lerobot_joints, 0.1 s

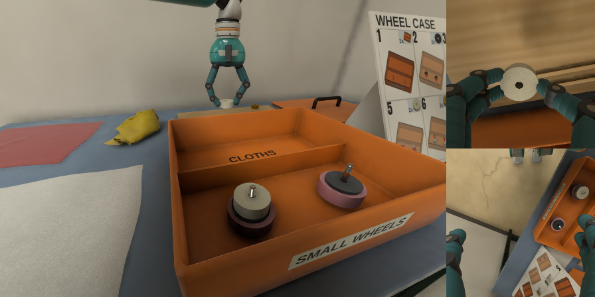R joints 111 52 -49 114 123 -110 8, 293 -83 343, 0 0 -100, 0 100 0, 126, tips 0 -75 146, 12 74 147, -12 74 147. L joints 74 72 -63 80 -89 88 -18, 517 394 85, 0 0 -100, 74 -68 0, 35, tips 0 26 145, 12 -27 147, -12 -25 146. Torso joints 481. Base. Head 45 30. Camera 172 64 200, 61 61 -50, 71 -71 0
{"right_j1.pos": 110.9, "right_j2.pos": 51.8, "right_j3.pos": -48.5, "right_j4.pos": 114.5, "right_j5.pos": 123.3, "right_j6.pos": -110.0, "right_j7.pos": 7.5, "right_grip.pos": 100, "right_thumb_x.pos": 0.0, "right_thumb_y.pos": -74.9, "right_thumb_z.pos": 145.6, "right_index_x.pos": 11.5, "right_index_y.pos": 73.6, "right_index_z.pos": 146.7, "right_middle_x.pos": -11.5, "right_middle_y.pos": 73.6, "right_middle_z.pos": 146.7, "left_j1.pos": 74.4, "left_j2.pos": 72.4, "left_j3.pos": -62.6, "left_j4.pos": 80.5, "left_j5.pos": -89.0, "left_j6.pos": 87.8, "left_j7.pos": -18.2, "left_grip.pos": 28, "left_thumb_x.pos": 0.0, "left_thumb_y.pos": 26.1, "left_thumb_z.pos": 144.9, "left_index_x.pos": 11.5, "left_index_y.pos": -26.6, "left_index_z.pos": 146.5, "left_middle_x.pos": -11.5, "left_middle_y.pos": -25.2, "left_middle_z.pos": 146.4, "t1.pos": 480.6, "forward.pos": 0.0, "left.pos": 0.0, "turn_left.pos": 0.0, "pan.pos": 45.0, "tilt.pos": 30.0}

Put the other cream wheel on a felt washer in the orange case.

{"right_j1.pos": 110.9, "right_j2.pos": 51.8, "right_j3.pos": -48.5, "right_j4.pos": 114.5, "right_j5.pos": 123.3, "right_j6.pos": -110.0, "right_j7.pos": 7.5, "right_grip.pos": 100, "right_thumb_x.pos": 0.0, "right_thumb_y.pos": -74.9, "right_thumb_z.pos": 145.6, "right_index_x.pos": 11.5, "right_index_y.pos": 73.6, "right_index_z.pos": 146.8, "right_middle_x.pos": -11.5, "right_middle_y.pos": 73.6, "right_middle_z.pos": 146.8, "left_j1.pos": 75.0, "left_j2.pos": 76.0, "left_j3.pos": -61.2, "left_j4.pos": 88.0, "left_j5.pos": -87.3, "left_j6.pos": 89.7, "left_j7.pos": -17.7, "left_grip.pos": 16, "left_thumb_x.pos": 0.0, "left_thumb_y.pos": 14.9, "left_thumb_z.pos": 141.7, "left_index_x.pos": 11.5, "left_index_y.pos": -16.0, "left_index_z.pos": 144.2, "left_middle_x.pos": -11.5, "left_middle_y.pos": -15.8, "left_middle_z.pos": 144.2, "t1.pos": 480.6, "forward.pos": 0.0, "left.pos": 0.0, "turn_left.pos": 0.0, "pan.pos": 45.0, "tilt.pos": 30.0}
